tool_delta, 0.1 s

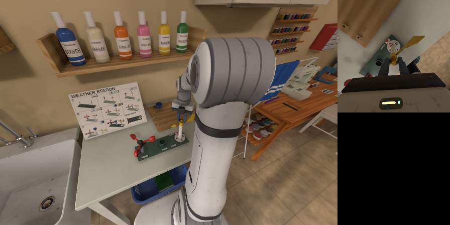R 74 485 505, 0 100 0, 95 0 -32, 25. Base. Camera 660, 0 65 76, 100 0 0

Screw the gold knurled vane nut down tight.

R501500500500500559494 B500500500
